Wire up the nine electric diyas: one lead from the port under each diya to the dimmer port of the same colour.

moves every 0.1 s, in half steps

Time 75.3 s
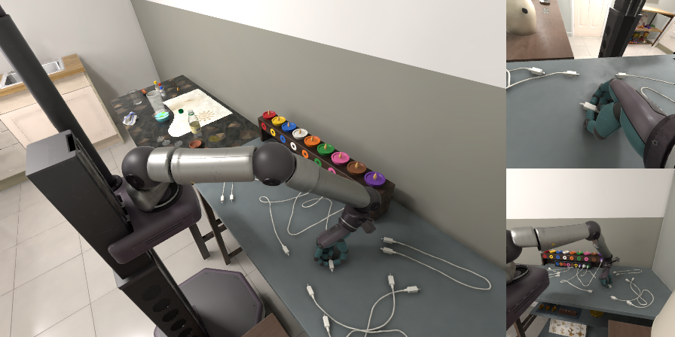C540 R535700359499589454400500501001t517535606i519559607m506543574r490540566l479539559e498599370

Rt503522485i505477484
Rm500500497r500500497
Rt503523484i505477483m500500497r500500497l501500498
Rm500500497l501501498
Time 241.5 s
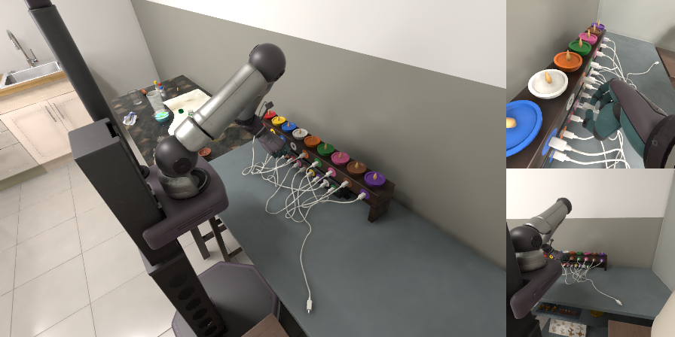C540 R511674475539589525555500416001t519535606i518558608m506545562r490543555l478542551e500564432

hold
hold
hold
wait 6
R506498500499490501500t501523483
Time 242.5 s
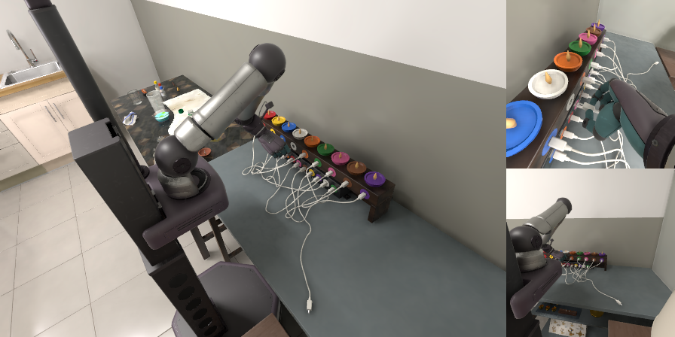C540 R511674475539589525555500416001t519535606i518558608m506545562r490543555l478542551e500564432

R513498505498484504500
R515498507498484504500
R517498509
R514498509500496500500
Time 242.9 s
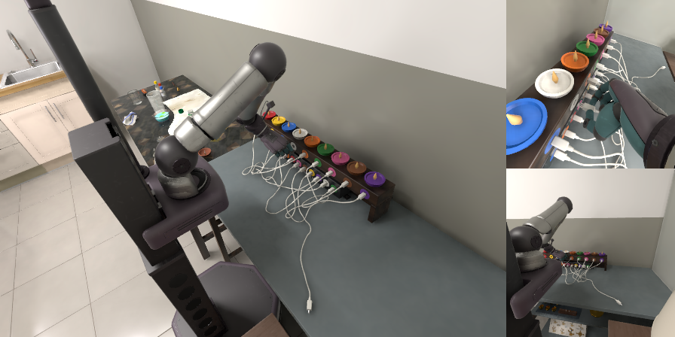C540 R513674476535590527561500421001t518535606i518558608m506545562r490543555l478542551e501563430

R513498507
R510498505501502499500
R508498503500506500500
R506498503500508500500
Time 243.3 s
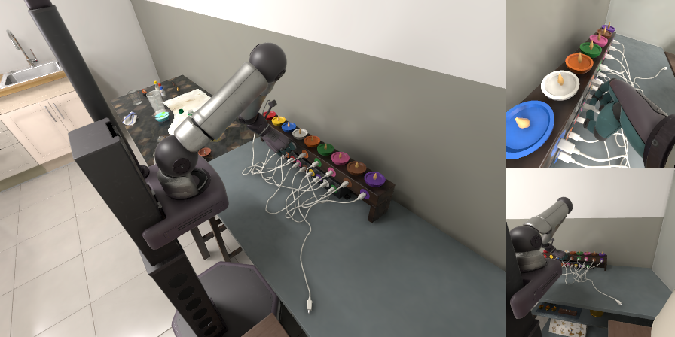C540 R515674478535590527561500420001t517535606i518558608m506545562r490543555l478542551e501564431

R504498504500510500500
R504498504500508500500
hold
hold
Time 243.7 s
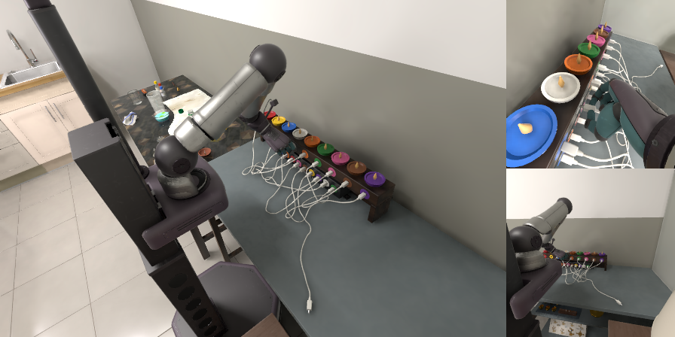C540 R516674478536590525557500418001t515536606i518559609m506545562r490543555l478542551e501564431

hold
hold
hold
hold
R506498503501504499500
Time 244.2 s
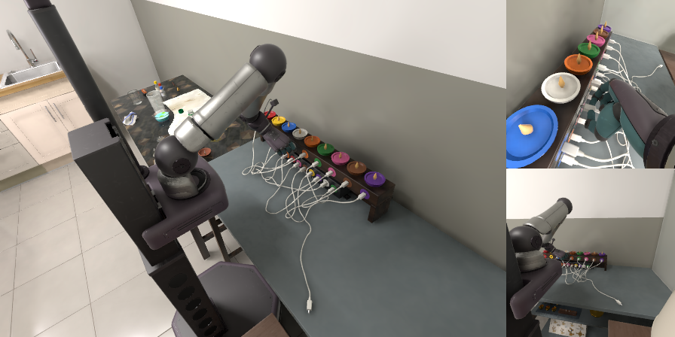C540 R516674478537590525557500418001t515536606i518559609m506545562r490543555l478542551e501564432

R510498505501508499500
R513498507t506522485i506476481
R511498509
R513498507
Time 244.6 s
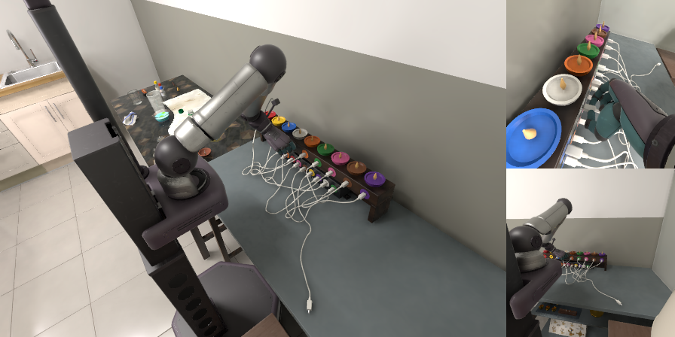C540 R517674478538589524554500416001t515536606i518559609m506545562r490543555l478542551e501565432

R514498509
hold
hold
R510500505500500500500
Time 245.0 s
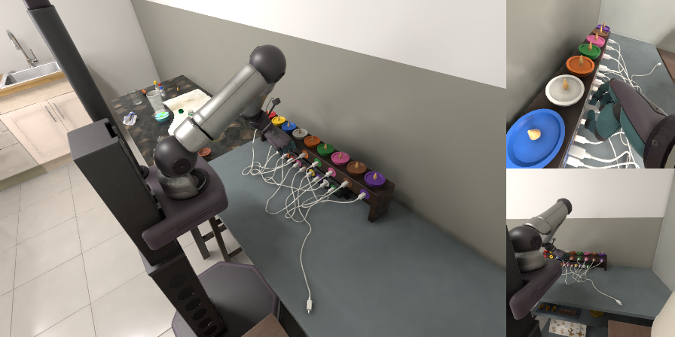C540 R517673479538589524554500416001t515535606i518559609m506545562r490543555l478542551e501565432

R508498503
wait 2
R507498502
R503498500t504518490i504481487
R501498499t501506497i501493496
R500498497t500499500i500501500
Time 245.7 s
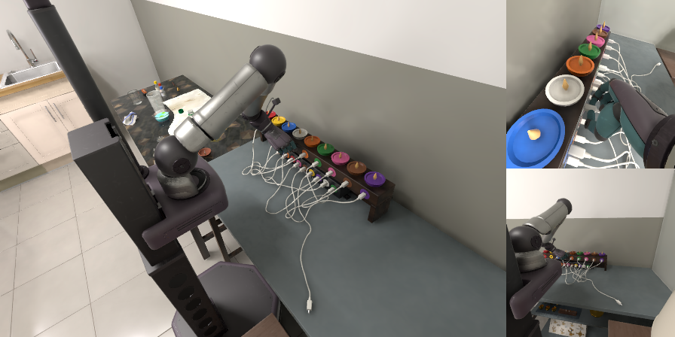C540 R517673479538589524553500416001t515535606i518558609m506545562r490543555l478542551e501565432

R499498496t500496501i500503500
R497498494t500495501i499504500
R497498494
R494496494t501499500i500502500m500499503r500498502l500499502
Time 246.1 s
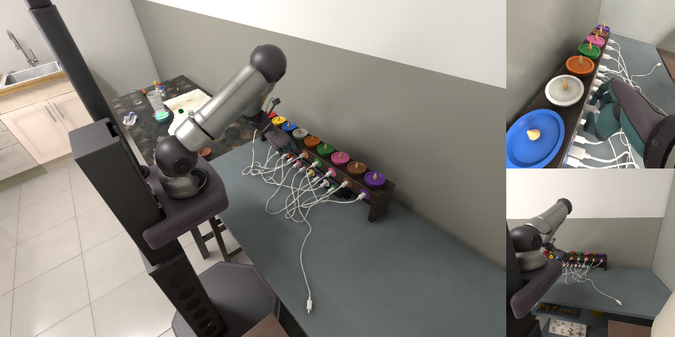C540 R517673479538589524554500416008t515531606i518562609m506545562r490543555l478542551e501565432

R494490494t502501500m500499506r500499504
R490486493t502499500i500502499r500498507l501498505e502494490
R481474485m500500506l500499504
R468466472500502500500m500500506r500499503l500500503
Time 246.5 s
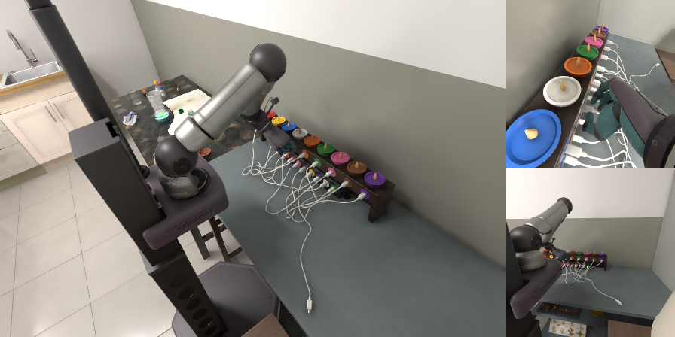C540 R516672478538589524554500416009t517530606i518564608m506544569r490541562l478540556e501564431

R462460448500510500500m500500505r500500502l500500502
R458464421500522500500m500500502r500500502
R470476390500538500500m500500502r500500502l501500502
R485490368500552500500m500500501r500500502
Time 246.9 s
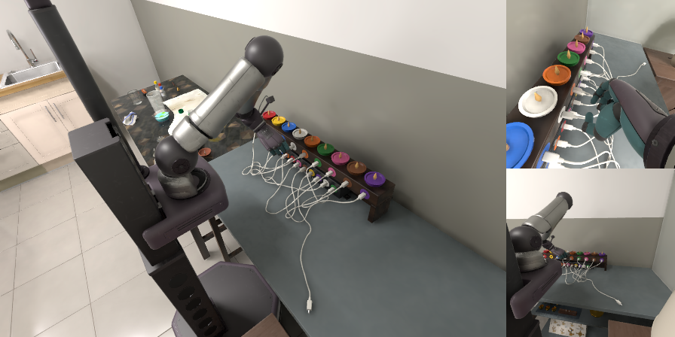C540 R510666467540589520545500411009t517530606i518565608m506543573r490541564l478540558e499557426

R495500353500562500500l500500501e514486437
R501506347500568500500l500499501
R503510343500570500500
R506512343500570500500
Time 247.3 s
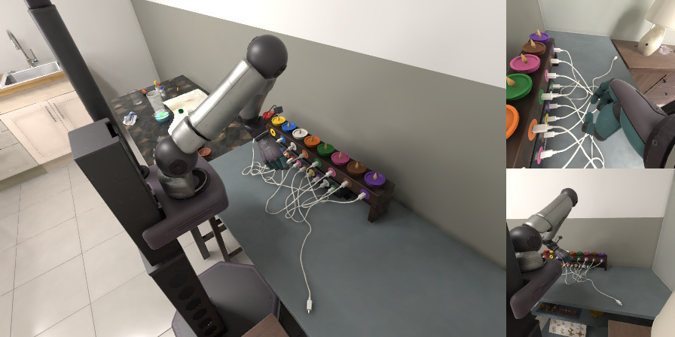C540 R510667443545589505510500401009t517530606i518565608m506543574r490541566l478539559e501555415

R506514343500570500500
R504516344499570501500
R504520344499570501500e507500405
R506522346499570501500e505502401
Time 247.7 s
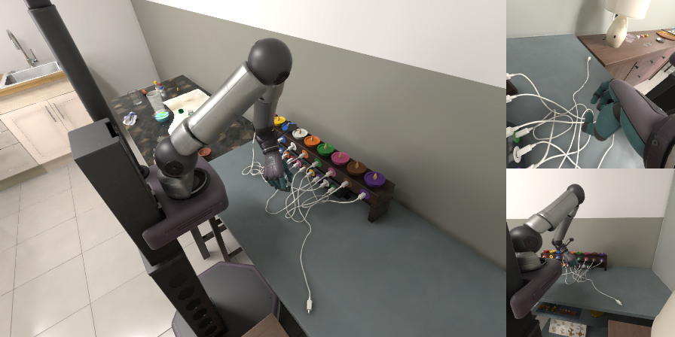C540 R511669417543589487471500404009t517530606i518565608m506543574r490541566l478539560e502553401

R506524346500568500500e500506398
R506524346500568500500e496506399
R506528346500568500500e491510401
R506528346499568499500e490514402
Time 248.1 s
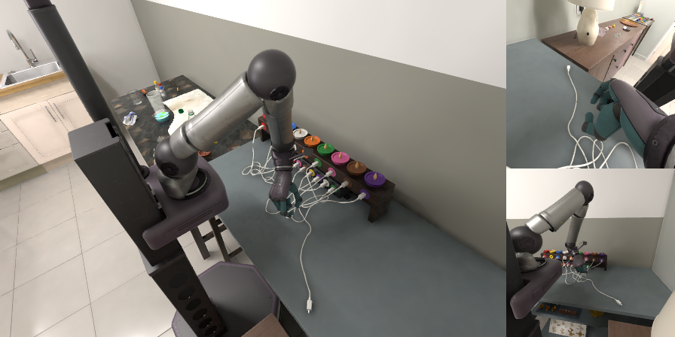C540 R512673391535589472437500422009t517530606i518565608m506543574r490541566l478539560e502554384

R506532346499568499500
R507532347499568499500
R505536349500568500500
R505538349500568500500
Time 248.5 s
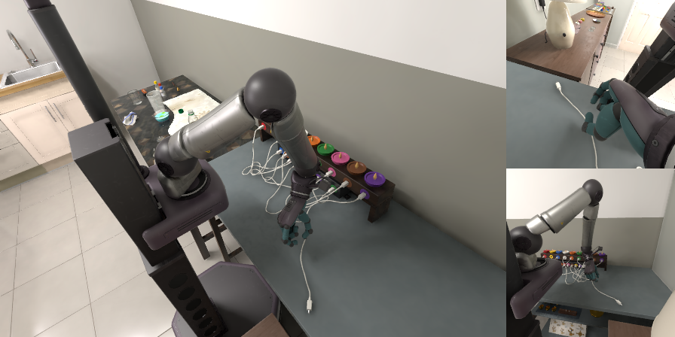C540 R513679366522589460412500452009t517530606i518565608m506543574r490541566l478539560e500558369

R504540350500566500500
R505542357500560500500
R505548377500550500500
R501552402499536499500e497560439
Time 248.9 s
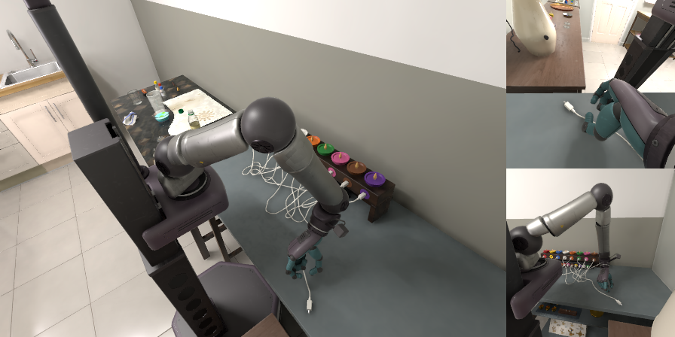C540 R514686342506589455401500485009t517530606i518565608m506543574r490541566l478539560e498566355

R499546435499522499500
R498536463
R500522483
hold
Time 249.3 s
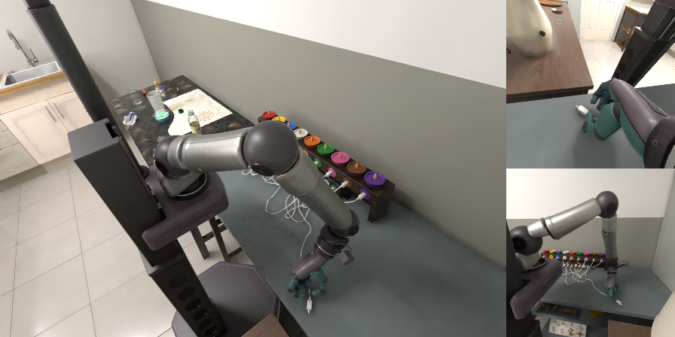C540 R514693333502589455400500495009t517530606i518565608m506543574r490541566l478539560e498573349

hold
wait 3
R497498503
R496498504
hold
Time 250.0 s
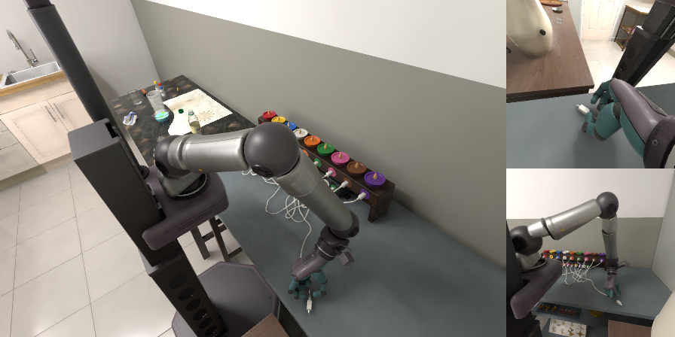C540 R514693333503589455400500495009t517530606i518565608m506543574r490541566l478539560e498573349

hold
hold
hold
R500506497500506500500
R500514492500510500500
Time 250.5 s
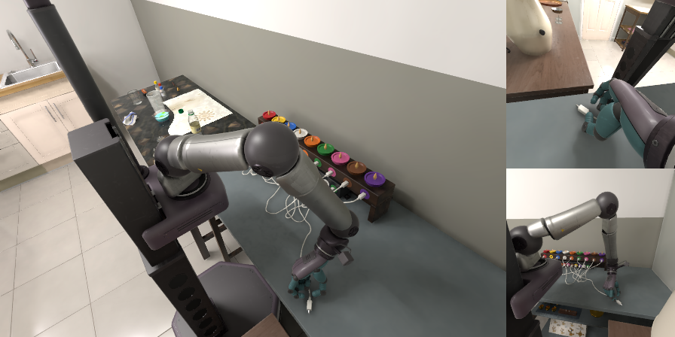C540 R514693333502589455400500495009t517530606i518565608m506543574r490541566l478539560e499573349

R500522489500512500500
R500526486500510500500
R500526489
R499522490t501505500i501495500
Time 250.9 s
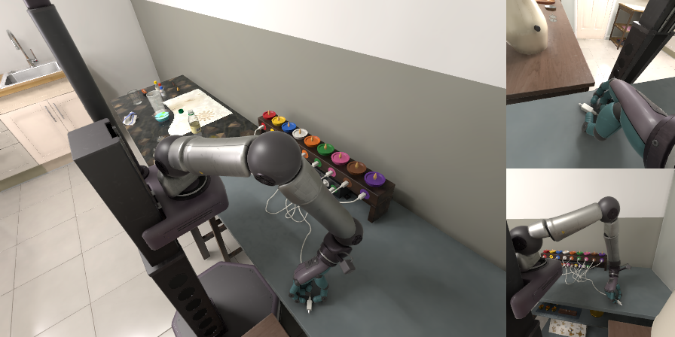C540 R514697332499589455400500501009t517530606i518565608m506543574r490541566l478539560e499577348

R499516496
R497510497i500495500
Rt500502500i500495500
Rt500497500i500499500
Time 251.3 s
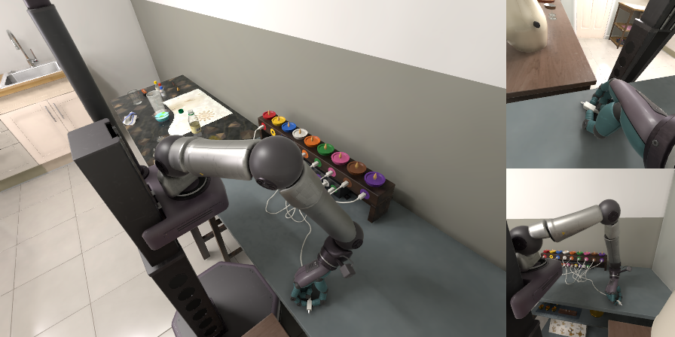C540 R514700331499589455400500502002t518534606i518560608m506543574r490541566l478539560e500579347

Rt501506496i502492495m500500499r500500499l501500499
Rt502516490i504484489m500500497r500500497l501500497
Rt503523485i505480485
R499500501t503522486m500500497r500500497l501500497
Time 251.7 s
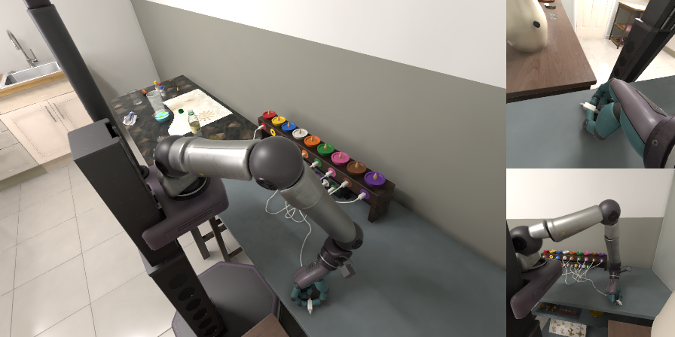C540 R514700330499589455400500502001t518534605i518558607m506543572r490541563l479539557e500579347

Rt503524485i505478485m500500497r500500497l501500498
R499500501m500500497l501500498
Rm500500497r500500497l500500498
hold
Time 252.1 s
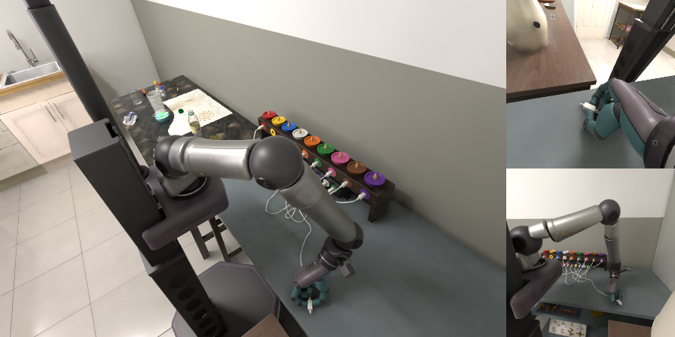C540 R514700331499589454400500502001t518535606i519558608m506544567r490540560l479539554e500579347

Rm500500497r500501497l500500498
hold
R499498501m500500497r500501498l500501498
R499492501
R497478506
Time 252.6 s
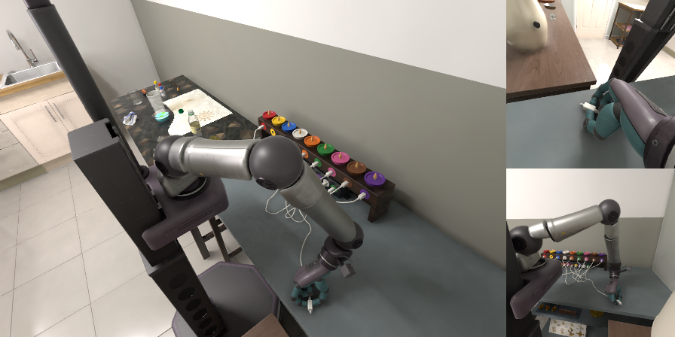C540 R514699331499589455400500502001t518535606i518558608m506544564r490541557l479540552e500579347

R497458514500496500500i505477483m500501499r499501499l500501499
R495440530500490500500
R493430551500482500500
R492424571500474500500
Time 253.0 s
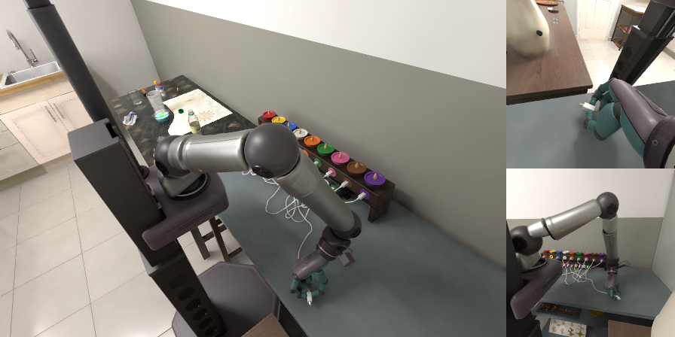C540 R514693333501589455400500498001t518535606i519558608m506544563r490542556l478541551e498572350

R492424585500466500500
R489430593500462500500
R483438599500460500500
R476450603500460500500
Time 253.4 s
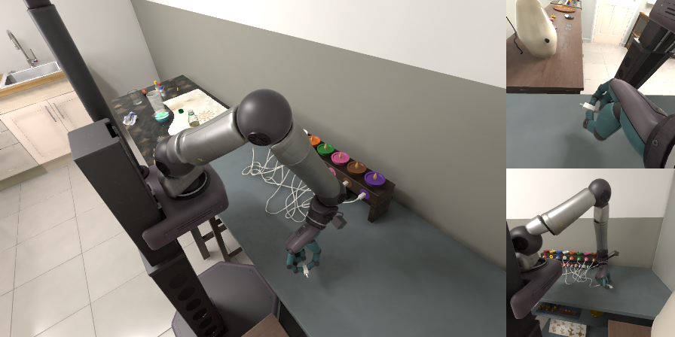C540 R513680349511589456403500477001t518535606i519558608m506545563r490542556l478541551e496560359

R470462605500460500500e498460557
R466472609500460500500
R462476611500460500500
R462478611500460500500
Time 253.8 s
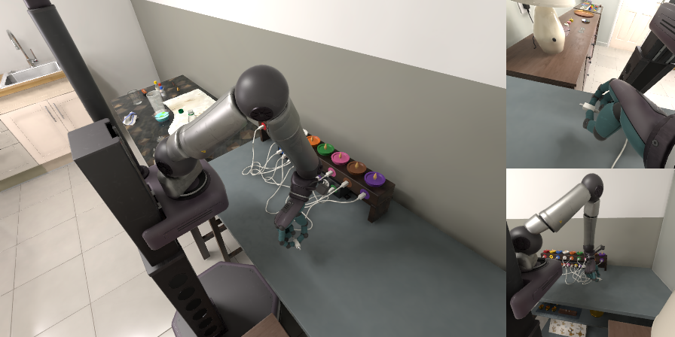C540 R509675364519589459409500458001t518535606i519558608m506545563r490542556l478541551e497553369

R460480612500460500500
R460480612500460500500
R462482611500460500500e515496571
R460482609501460501500e515500574
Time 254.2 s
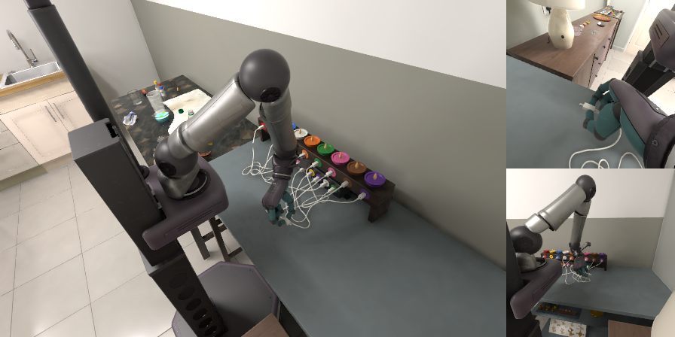C540 R503671386529589465423500436001t518535606i519558608m506545563r490542556l478541551e499551381

R460482609501460501500e514502575
R460480609500458500500e512504582
R462482611500458500500
R463484612500458500500
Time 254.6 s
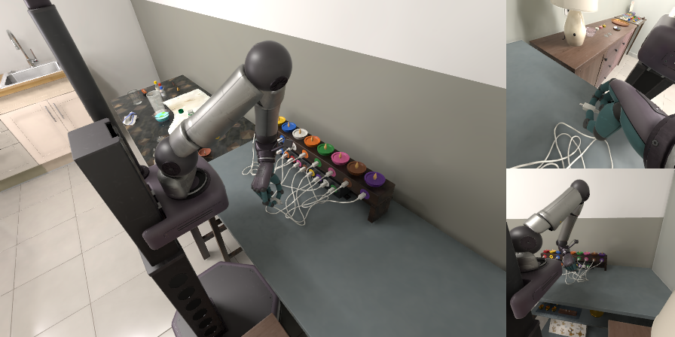C540 R497668404536589473440500420001t518535606i519558608m506545563r490542556l478541551e501552394

R463486612500458500500
R466490612500458500500
R467492611500458500500
R469494612501458501500e498524593
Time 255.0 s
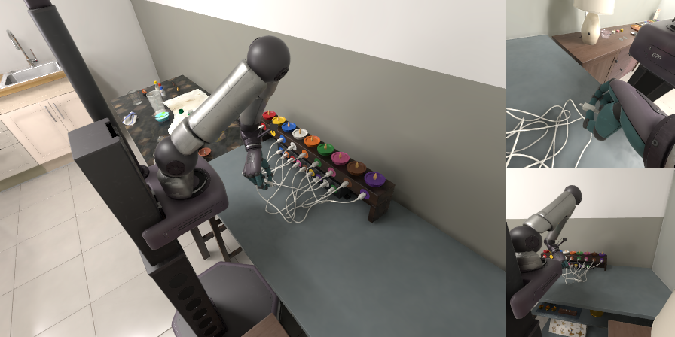C540 R492666423542589482461500408001t518535606i519558608m506545563r490542556l478541551e501554410

R469494612501456501500e492524590
R469494615501456501500e488524589
R469494612500456500500e482524589
R469494612501458499500e476520586
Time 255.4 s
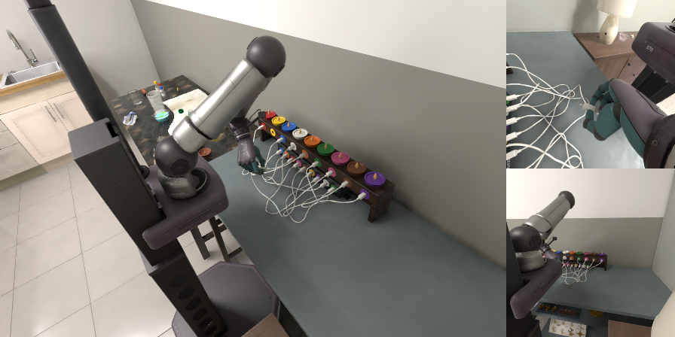C540 R487666442544589493484500401001t518535606i519558608m506545563r490542556l478541551e500558425

R469494612501458499500e474522583
R471492615501456499500
R477486618500454500500
R485486624500450500500
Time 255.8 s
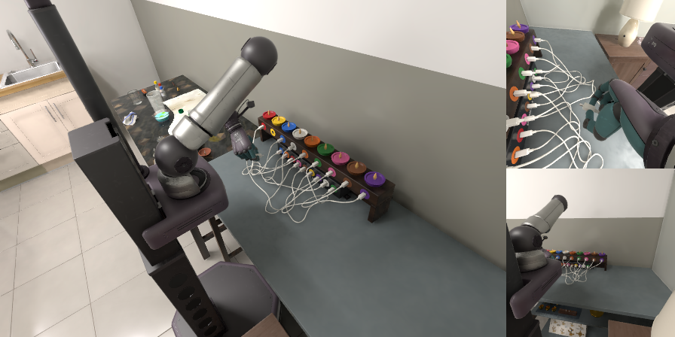C540 R483664462545589504509500400001t518535606i519558608m506545563r490542556l478541551e495561438

R494486630501448499500
R502498636501444499500
R508516639501444499500
R515536629501450499500
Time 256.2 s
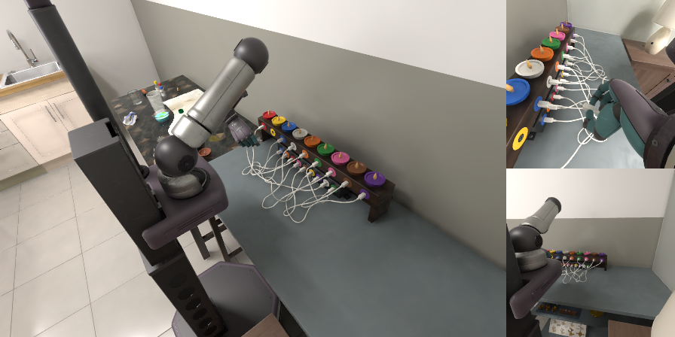C540 R482664485542589517538500408001t518535606i519558608m506545563r490542556l478541551e489564448

R522548614501460499500e489556552
R532550591501472499500
R539540568
R538528543
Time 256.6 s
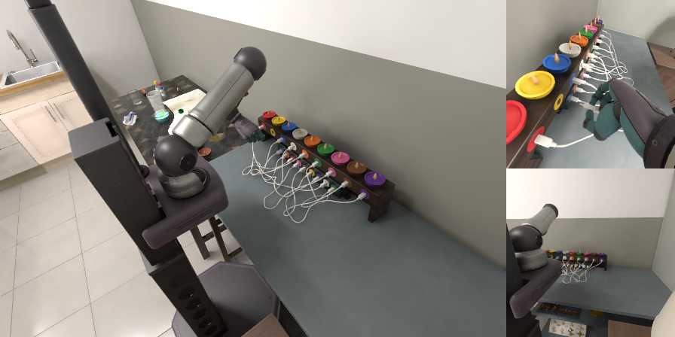C540 R486672502539589524554499416001t518535606i519558608m506545563r490542556l478541551e488572455

R530514526
R519506512503498500500
hold
hold
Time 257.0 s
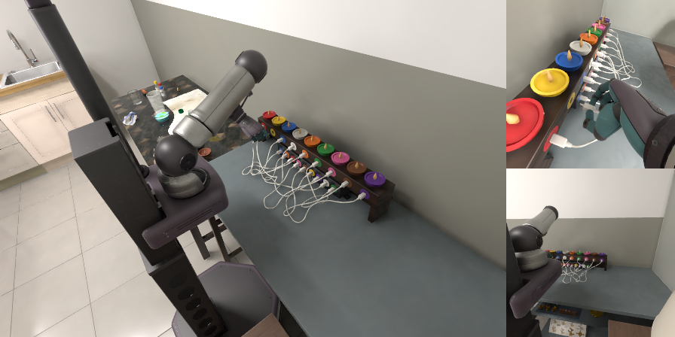C540 R490674506538589525556500417001t518535606i519558608m506545563r490542556l478541551e488574456

hold
hold
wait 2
R500498494
hold
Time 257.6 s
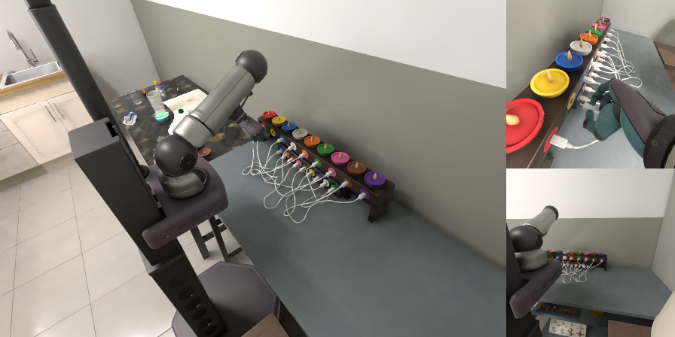C540 R491674506538589526556500417001t518535606i519558608m506545563r490542556l478541551e488574456

hold
hold
R500498497
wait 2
R508498500500496500500
R515498505499492501500
R520498506499492501500
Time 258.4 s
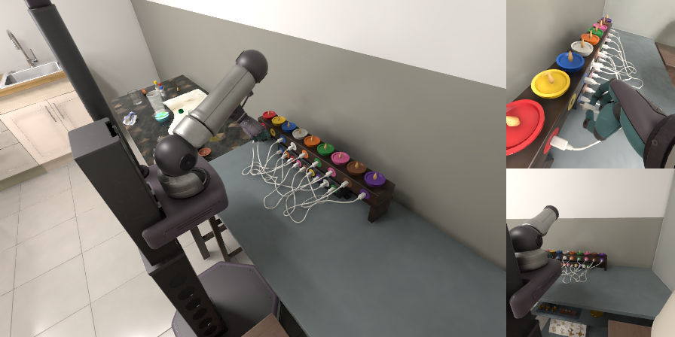C540 R492674506538589526557500418001t518535606i519558608m506545563r490542556l478541551e489574455

R518498508
R517498506
R514498506i505477481r500501499l500501500
R510498505500502500500
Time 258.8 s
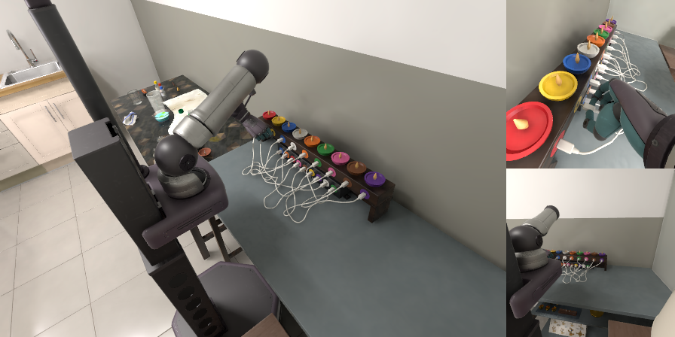C540 R495674508537589526559500419001t518535606i519558608m506545563r490542556l478541551e489574455

R507498504500504500500
R507498504500506500500
R507498504500510500500
R510498505500512500500
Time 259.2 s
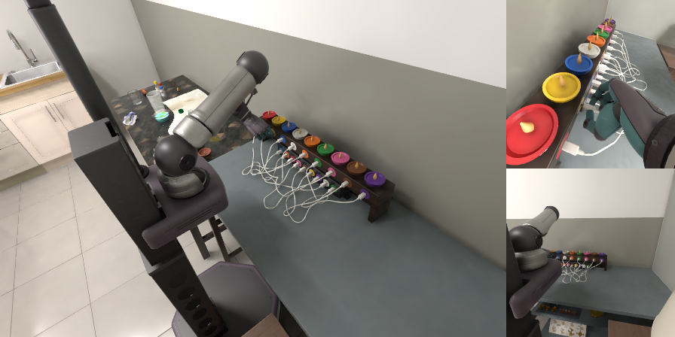C540 R496674509537589525557500418001t517535606i519558608m506545563r490543556l478542551e489575455

R511498506500512500500
R513498507
R513498507
R511498506
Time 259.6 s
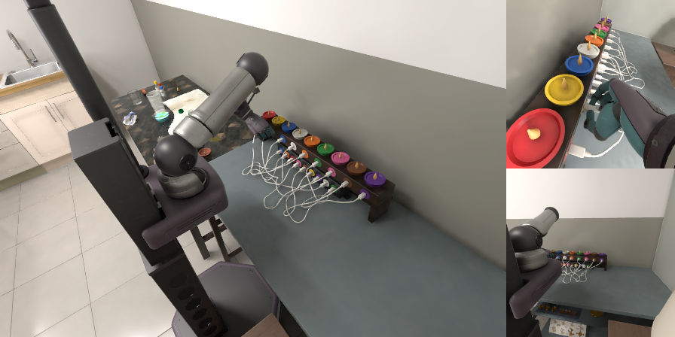C540 R497674509538590523552500415001t516535606i519558608m506545563r490543556l478542551e489576456

R513498507501500499500
hold
hold
Rt506523485
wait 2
R508498503
R504498502t505518490i504481487
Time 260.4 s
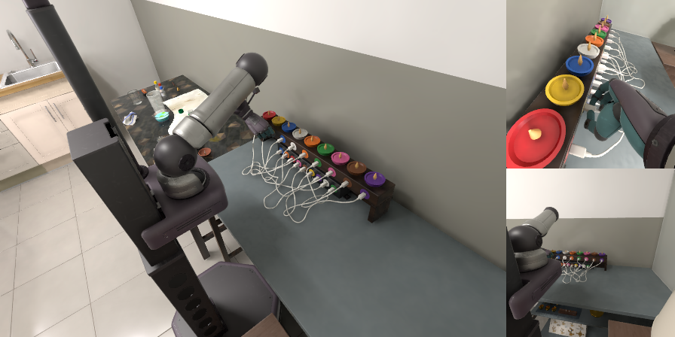C540 R497673510539589523552500415001t516535606i519558608m506545563r490543556l478542551e489576456

R503498500t502506497i501493496
R500498497t500499500i500501500
R497498497t500497500i500503500
R496498496t500496500i500504500
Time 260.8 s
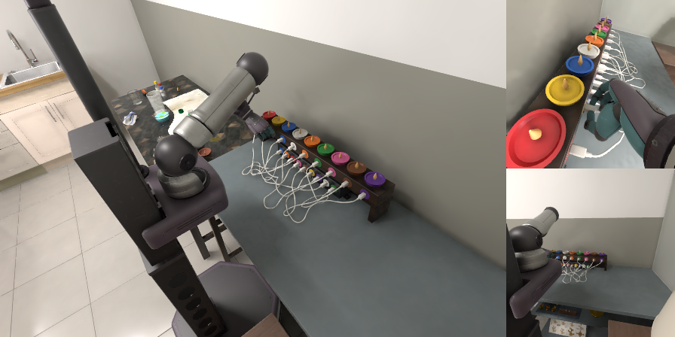C540 R497673510539589523552500415003t515534606i518560608m506545563r490543556l478542551e489576456

R494496494
R494494494t501499500i500502500m500499503r500499502l500499501
R493490493m500500506r500497503l501497503
R492484491t501495500i499506499m500499507r500498506l500499504
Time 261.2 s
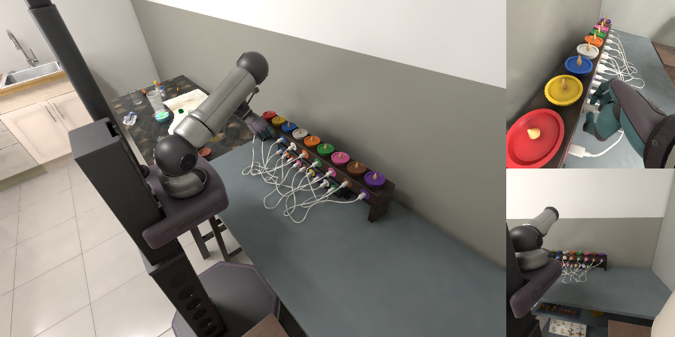C540 R497673509539589523552500415007t516531606i518563608m506544566r490542557l478541552e489575456

R479472484t500489501i498512499m500500506r500499504l501499503
R467460471t500489501m500500505l501499505
R455442449r500500502
R450432424500498500500m500500502r500500502l500500504
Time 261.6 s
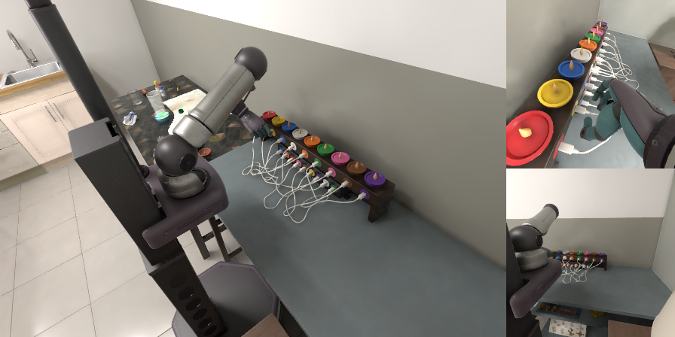C540 R492667505539589524552500415024t516520607i516574607m506544573r490540562l479539557e488570454

R457426397t500500499r500500502l500500502e506424434
R465430376500496500500m500500501r500500502
R474446362500496500500r500500502
R475464361500496500500r500500502
